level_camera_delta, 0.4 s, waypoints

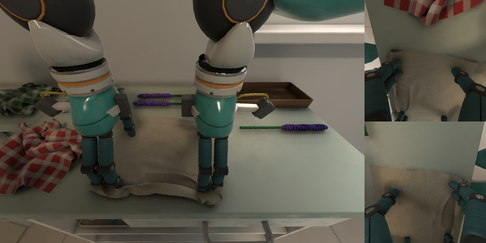R 45 233 161, 0 100 -1, -1 -1 -100, 105, tips 0 -63 145, 12 55 147, -12 63 146. L -122 232 162, 0 100 -3, 1 3 100, 101, tips 0 63 145, 12 -55 147, -12 -55 147. Base. Head 0 42. Camera 1049, 0 67 74, 100 0 0

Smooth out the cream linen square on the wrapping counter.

R500501495501500500508t500500501i500513499m500498501 L500501495499500500514t500507499i500496499m500496499
